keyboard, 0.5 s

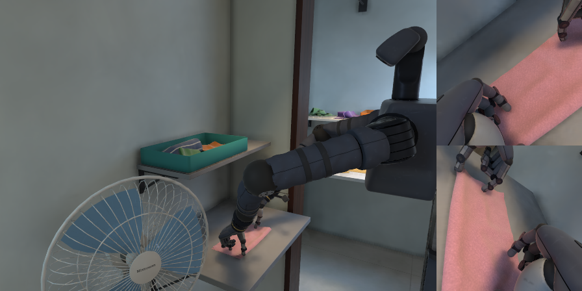R 136 638 1294, -19 98 -1, -87 -17 -46, 33, tips 15 14 124, 15 80 126, 6 44 74, -10 40 66, -21 39 59. L 67 641 1104, 19 98 6, 71 -10 -70, 33, tips 15 -14 124, 15 -80 125, 7 -44 74, -10 -40 66, -21 -40 59. Base. Camera 1419, 0 21 98, 100 0 0

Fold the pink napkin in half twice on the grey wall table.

R> a2 f3 w1 L> d5 f3 s2 index 0 -1 0
